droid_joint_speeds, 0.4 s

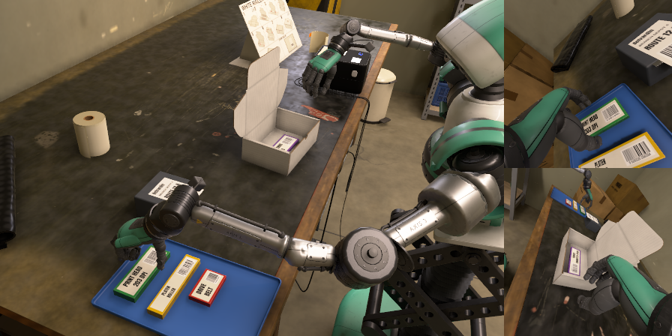R joints 82 83 -66 105 120 -65 -45, 473 -296 149, 6 11 -99, 46 88 12, 33, tips 15 23 125, 21 71 125, 4 71 125, -13 72 121, -27 73 109. L joints 67 52 -38 59 64 -64 -7, 655 480 60, 0 0 -100, -100 1 0, 65, tips 15 -7 125, 23 -87 126, 6 -87 125, -10 -40 66, -21 -39 60. Torso joints 223. Base. Camera 259 981 748, 26 -77 -59, -93 -35 5

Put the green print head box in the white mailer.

[0.00, 0.00, 0.00, 0.00, 0.00, 0.00, 0.00, 0.65, 0.000, 0.000, 0.000, 0.000, 0.000, 0.000, 0.000, 0.000, 0.000, 0.000, 0.000, 0.000, 0.000, 0.000, 0.000, -0.10, -0.07, 0.00, -0.11, 0.01, 0.14, -0.09, 0.32, 0.000, 0.006, 0.000, 0.000, 0.000, 0.000, 0.000, -0.004, 0.000, -0.003, 0.000, 0.003, 0.000, 0.000, 0.000, 0.000, 0.000, 0.000, 0.000]
